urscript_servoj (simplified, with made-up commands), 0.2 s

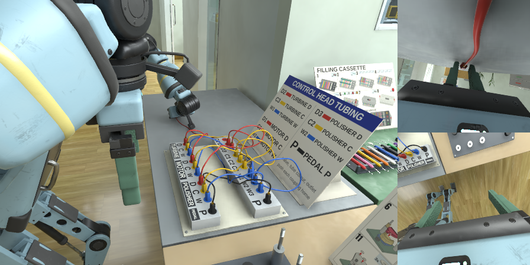R joints 162 85 -99 131 -62 114 -128, 299 -382 311, 0 0 -100, 0 -100 0, 110. L joints 120 38 -135 91 72 -100 -19, 465 445 15, -19 80 -57, -97 -23 0, 23. Torso joints 410. Base. Camera 326 -694 525, 20 86 -47, 98 -22 1
right: servoj([2.8311, 1.4811, -1.7347, 2.2797, -1.0752, 1.9878, -2.2406])
right: rq_move(0)
left: servoj([2.0970, 0.6554, -2.3530, 1.5957, 1.2580, -1.7410, -0.3273])
left: rq_move(201)
set_torso([0.410])
set_base([0.000, 0.000, 0.0000])

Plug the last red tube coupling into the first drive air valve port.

right: servoj([2.8301, 1.4789, -1.7355, 2.2791, -1.0756, 1.9866, -2.2397])
left: servoj([2.0912, 0.6530, -2.3527, 1.5912, 1.2560, -1.7364, -0.3264])
